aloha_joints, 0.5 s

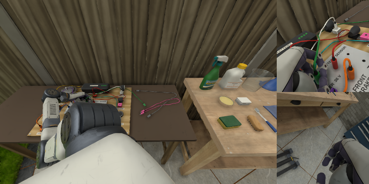R joints -46 70 68 124 79 -79 16, 392 -471 1092, 0 0 -100, 100 0 0, 6, tips 18 32 106, 18 62 108, 7 44 74, -10 40 66, -22 39 59. L joints -37 22 92 77 87 -87 -48, 48 679 860, 33 -26 -91, -85 -50 -17, 0, tips 19 -40 105, 23 -49 106, 6 -46 62, -10 -44 55, -22 -42 51. Torso joints 731. Base. Head 58 43. Camera 93 70 1447, 38 62 -69, 85 -52 0
[-0.651, 0.379, 1.607, 1.337, 1.518, -1.513, -0.834, 0.00, 0.019, -0.040, 0.105, 0.023, -0.049, 0.106, 0.006, -0.046, 0.062, -0.010, -0.044, 0.055, -0.022, -0.042, 0.051, -0.795, 1.217, 1.179, 2.169, 1.377, -1.380, 0.272, 0.07, 0.018, 0.032, 0.106, 0.018, 0.062, 0.108, 0.007, 0.044, 0.074, -0.010, 0.040, 0.066, -0.022, 0.039, 0.059, 0.731, 0.000, 0.000, 0.000, 1.020, 0.759]

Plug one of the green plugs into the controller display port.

[-0.653, 0.367, 1.607, 1.364, 1.501, -1.495, -0.829, 0.00, 0.019, -0.049, 0.101, 0.021, -0.043, 0.103, 0.007, -0.045, 0.063, -0.010, -0.044, 0.055, -0.022, -0.041, 0.051, -0.795, 1.218, 1.179, 2.170, 1.377, -1.380, 0.274, 0.07, 0.018, 0.031, 0.106, 0.018, 0.062, 0.107, 0.007, 0.044, 0.074, -0.010, 0.040, 0.066, -0.022, 0.039, 0.059, 0.731, 0.000, 0.000, 0.000, 1.018, 0.759]
